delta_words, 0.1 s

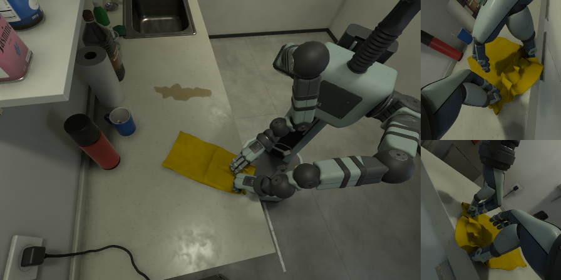R 173 725 296, -30 92 -23, -74 -38 -55, 74, tips 12 -4 105, 18 83 105, 4 83 105, -11 83 102. L 164 740 226, -1 100 0, 91 1 -42, 0, tips 14 -32 105, 19 -43 106, 3 -38 105, -11 -38 102. Camera 755, 6 87 49, 100 -7 0

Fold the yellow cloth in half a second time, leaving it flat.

R right 1 down 3 away 2 tipaway 1 cw 1 tipright 2 close 4t500503500i500498500m500499500r500496500 L down 1t500481492i498511495m501505497r500500500
